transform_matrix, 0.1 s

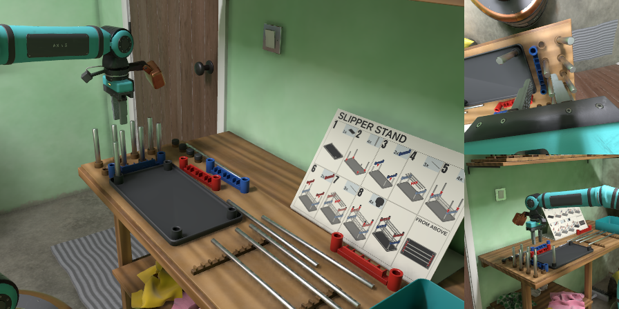R 440 305 186, 0 -1 -100, -37 93 -1, 38. Base. Camera 428 -1048 671, 23 88 -41, 97 -25 2
matrix: -0.931 -0.365 -0.004 0.440 -0.365 0.931 -0.007 0.305 0.006 -0.005 -1.000 0.186; gripper: 0.038
base: 0.000 0.000 0.000

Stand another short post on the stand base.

matrix: -0.932 -0.364 -0.004 0.443 -0.364 0.932 0.000 0.319 0.004 0.002 -1.000 0.172
